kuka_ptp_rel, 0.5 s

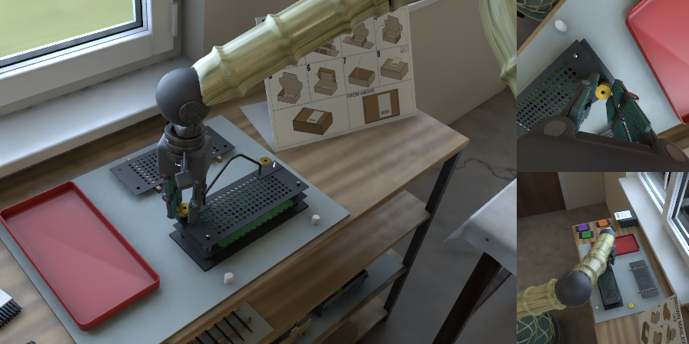R joints 129 29 43 105 -60 -61 -59, 730 -126 96, 0 -1 -100, 92 39 0, 24. Torso joints 525. Base. Camera 283 406 798, 37 -65 -66, -82 -57 9

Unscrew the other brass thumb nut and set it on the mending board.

PTP_REL {A1 -5.08, A2 3.98, A3 7.68, A4 -0.03, A5 -5.85, A6 -5.56, A7 -53.48}
GRIP(14.5)
